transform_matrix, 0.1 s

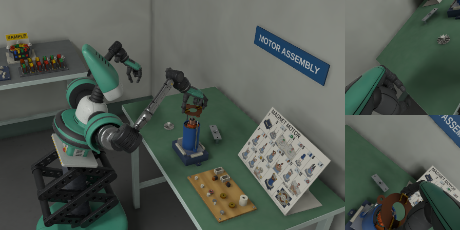R 491 -365 267, 2 -1 -100, 100 -2 2, 83, tips 15 -2 125, 24 97 127, 6 96 125, -10 42 56, -22 42 51. L 410 183 159, -1 0 -100, -91 41 1, 8, tips 15 -31 124, 15 -63 126, 7 -44 74, -10 -40 66, -22 -39 59. Base. Camera -256 -1617 1161, 38 75 -54, 90 -44 3
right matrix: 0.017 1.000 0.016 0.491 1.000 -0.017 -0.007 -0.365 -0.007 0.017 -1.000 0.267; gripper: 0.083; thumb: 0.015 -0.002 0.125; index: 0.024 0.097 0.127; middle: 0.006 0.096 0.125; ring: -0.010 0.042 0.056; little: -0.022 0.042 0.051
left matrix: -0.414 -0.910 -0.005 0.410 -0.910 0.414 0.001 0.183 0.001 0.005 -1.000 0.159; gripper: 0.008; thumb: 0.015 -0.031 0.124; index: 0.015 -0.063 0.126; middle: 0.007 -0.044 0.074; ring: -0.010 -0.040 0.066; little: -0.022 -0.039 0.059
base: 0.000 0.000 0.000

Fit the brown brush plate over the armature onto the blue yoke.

right matrix: 0.015 1.000 0.009 0.490 1.000 -0.015 -0.002 -0.365 -0.002 0.009 -1.000 0.261; gripper: 0.068; thumb: 0.014 0.012 0.126; index: 0.023 0.092 0.127; middle: 0.006 0.087 0.125; ring: -0.010 0.042 0.057; little: -0.021 0.042 0.051
left matrix: -0.414 -0.910 -0.005 0.410 -0.910 0.414 0.002 0.183 0.001 0.006 -1.000 0.159; gripper: 0.007; index: 0.015 -0.062 0.125; little: -0.021 -0.039 0.059
